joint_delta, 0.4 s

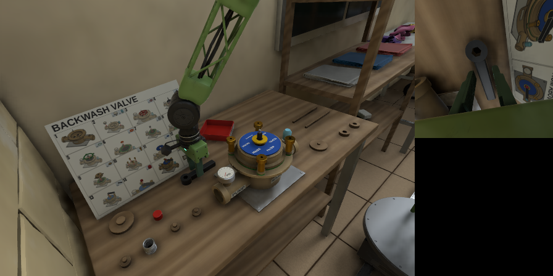R joints -2 71 77 0 32 -36, 1009 28 14, 0 0 -100, 61 -79 0, 34. Torso joints 861. Base. Camera 911 567 529, 7 -82 -57, -99 -1 -11

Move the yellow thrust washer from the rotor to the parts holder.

R497425575500501503523 B500500500
